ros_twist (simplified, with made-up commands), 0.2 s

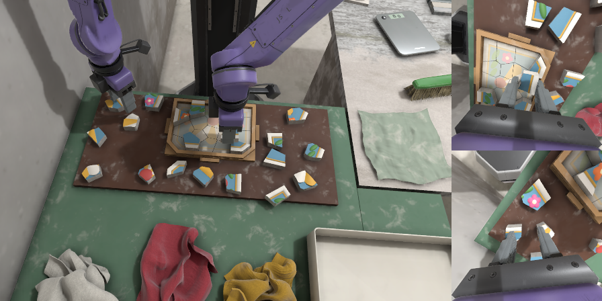R 392 -227 64, 0 0 -100, 62 78 0, 46. L 467 44 78, -1 0 -100, 100 9 -1, 36. Camera 859 32 704, -48 1 -88, -6 100 5

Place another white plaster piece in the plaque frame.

right_twist: {linear: {x: -0.034, y: -0.071, z: 0.001}, angular: {x: 0.01, y: -0.01, z: -0.85}}
right_gripper: {position: 0.046}
left_twist: {linear: {x: 0.035, y: -0.042, z: -0.001}, angular: {x: 0.00, y: 0.00, z: -0.21}}
left_gripper: {position: 0.026}
